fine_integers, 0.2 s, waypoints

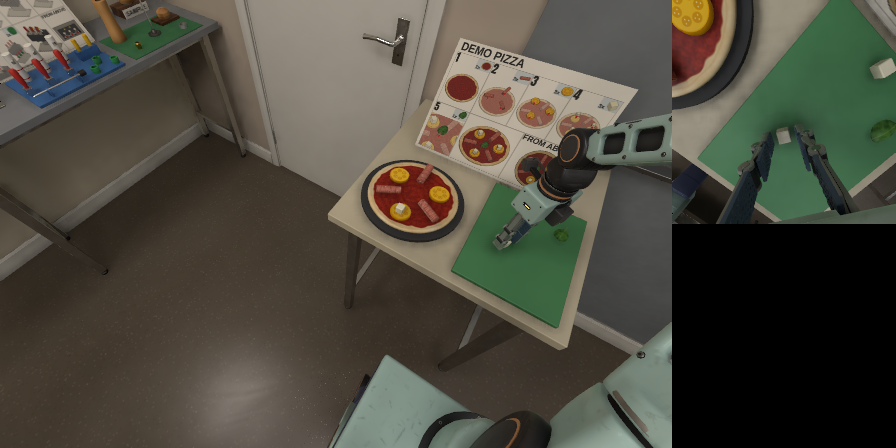R 524 45 42, -1 0 -100, 84 -54 -1, 36. Base. Camera -22 175 673, 46 31 -83, 56 -83 0
52417,4541,4245,-27488,-15062,59,3554,0,0,0

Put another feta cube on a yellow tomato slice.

52437,4563,3834,-27499,-15052,43,3554,1,-3,0
